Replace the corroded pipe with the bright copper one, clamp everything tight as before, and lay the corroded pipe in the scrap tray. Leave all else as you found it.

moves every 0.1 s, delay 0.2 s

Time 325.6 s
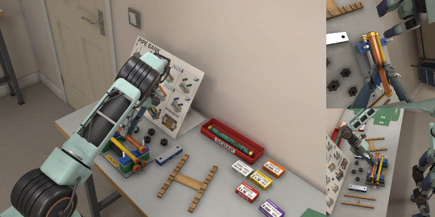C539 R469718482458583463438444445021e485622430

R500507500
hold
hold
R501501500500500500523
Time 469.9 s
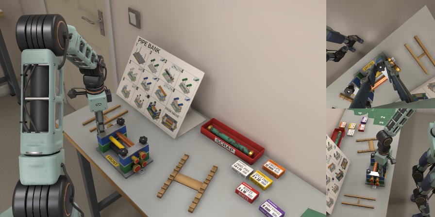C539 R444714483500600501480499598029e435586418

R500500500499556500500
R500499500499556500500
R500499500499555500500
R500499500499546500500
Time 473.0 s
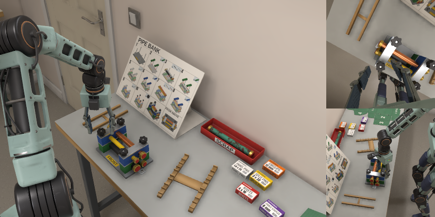C539 R444712483500600500600500496070e419589419

R502457521
R502462523
R501472518
R501484511
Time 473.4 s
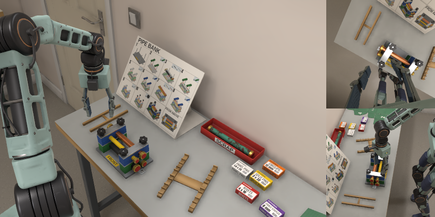C539 R445694489500600501600500496070e420585414

hold
hold
hold
hold
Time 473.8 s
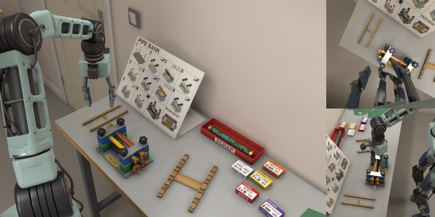C539 R445688493500600500600500496070e420586415

hold
R499501501
hold
hold
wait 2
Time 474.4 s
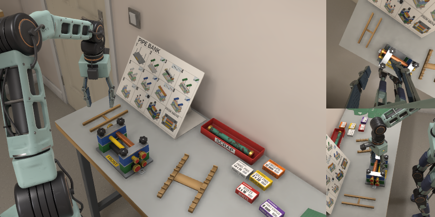C539 R445689493500600500600500496070e420586415

hold
hold
hold
hold
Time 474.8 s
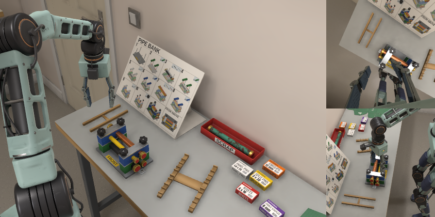C539 R445689493500600500600500496070e420586415

hold
hold
hold
hold
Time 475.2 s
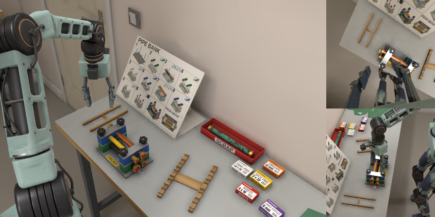C539 R445689493500600500600500496070e420586415

done
